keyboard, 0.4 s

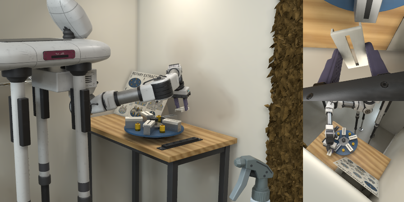R 172 469 2154, 21 94 25, -84 5 54, 40. Base. Camera 595, 0 20 98, 100 -1 0

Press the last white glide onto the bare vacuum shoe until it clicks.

> a65 f4 s28 e14 l2 x39
